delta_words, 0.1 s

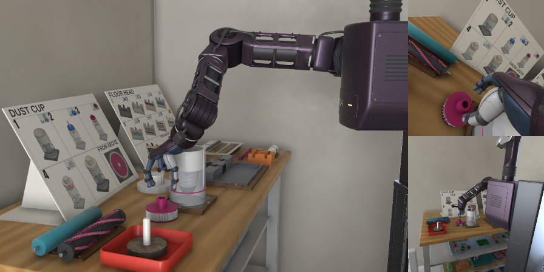R -98 298 1012, 0 100 0, -88 0 48, 49, tips 12 8 104, 20 70 105, 6 70 105, -8 34 55, -18 33 50. Base. Camera 381, 0 18 98, 100 0 0

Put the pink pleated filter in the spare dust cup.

R down 2 tipaway 0 open 1t500500500i500500500m500500500r500500500l500500500
